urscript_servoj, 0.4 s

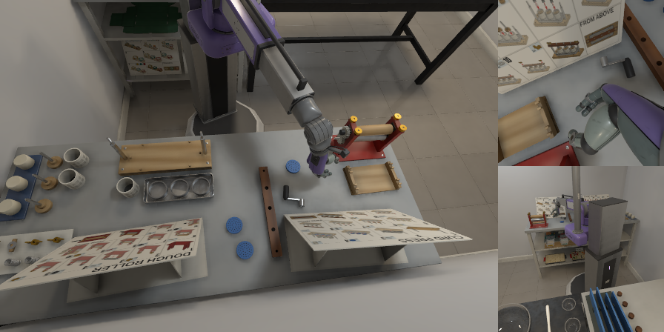R joints 1 86 187 17 -70 79, 789 79 948, 14 79 -59, 28 -61 -74, 35, tips 15 23 121, 24 73 123, 6 73 122, -9 32 78, -18 32 70. Torso joints 697. Base. Camera 949 -412 1705, -35 26 -90, 47 88 7
servoj([0.0217, 1.4935, 0.187, 0.2979, -1.2187, 1.3758])
rq_move(159)
set_thumb([0.015, 0.023, 0.121])
set_index([0.024, 0.073, 0.123])
set_middle([0.006, 0.073, 0.122])
set_ring([-0.009, 0.032, 0.078])
set_little([-0.018, 0.032, 0.070])
set_torso([0.697])
set_base([0.000, 0.000, 0.0000])

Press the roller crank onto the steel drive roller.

servoj([0.0216, 1.5109, 0.237, -0.0947, -1.5280, 1.7789])
rq_move(160)
set_thumb([0.015, 0.022, 0.121])
set_ring([-0.009, 0.031, 0.077])
set_little([-0.018, 0.033, 0.070])
set_base([0.000, 0.000, -0.0004])
